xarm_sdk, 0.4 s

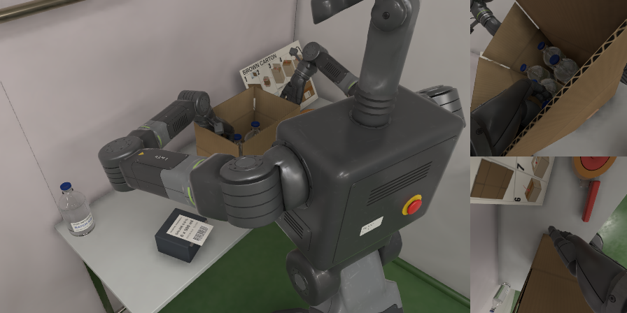R 587 -217 981, 5 96 -29, -1 -29 -96, 28, tips 55 104 74, 26 141 101, 4 154 102, -18 145 97, -40 123 85. L 492 43 940, 7 15 -99, -13 98 14, 20, tips 15 -28 124, 24 -65 126, 6 -61 126, -10 -43 56, -22 -42 51. Base. Camera -367 460 1705, 67 -37 -64, -49 -87 -2
right.set_servo_cartesian([586.6, -216.7, 980.8, -106.9, 0.0, -3.0])
right.set_gripper_position(251)
right.move_thumb(55.5, 103.8, 74.2)
right.move_index(26.1, 140.7, 100.5)
right.move_middle(4.0, 153.6, 101.6)
right.move_ring(-17.6, 145.2, 97.1)
right.move_little(-39.5, 122.8, 85.3)
left.set_servo_cartesian([492.3, 42.9, 939.8, 172.0, 5.0, -173.2])
left.set_gripper_position(175)
left.move_thumb(14.7, -28.4, 124.0)
left.move_index(23.8, -65.0, 125.7)
left.move_middle(5.7, -61.4, 125.7)
left.move_ring(-9.7, -42.9, 55.6)
left.move_little(-21.7, -41.5, 51.3)
base.move(0.0, 0.0, 0.0)

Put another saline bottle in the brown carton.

right.set_servo_cartesian([586.4, -216.4, 980.9, -106.9, -0.1, -3.0])
right.set_gripper_position(249)
right.move_thumb(55.1, 104.2, 73.9)
right.move_index(27.1, 143.7, 96.5)
right.move_ring(-17.5, 145.2, 97.2)
right.move_little(-39.5, 122.9, 85.2)
left.set_servo_cartesian([491.7, 43.2, 939.7, 172.0, 5.0, -173.2])
left.set_gripper_position(211)
left.move_thumb(14.4, -25.6, 124.3)
left.move_index(24.0, -67.0, 125.6)
left.move_middle(5.8, -63.5, 125.8)
left.move_ring(-9.9, -42.7, 55.6)
left.move_little(-21.3, -41.5, 51.4)
